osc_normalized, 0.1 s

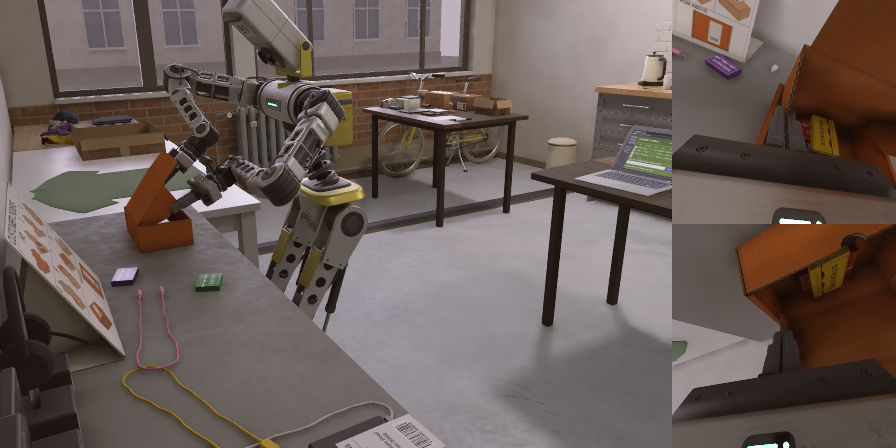R 459 -86 133, 74 -4 -67, 14 99 10, 2. L 459 105 109, 92 7 -39, 12 -99 9, 2. Base. Camera 771 1696 563, -43 -85 -31, -89 46 -2

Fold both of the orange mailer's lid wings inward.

[-0.007, -0.001, -0.020, -0.009, -0.043, 0.014, 1.00, -0.008, 0.006, -0.021, 0.021, -0.053, -0.013, 1.00, 0.000, 0.000, 0.000]
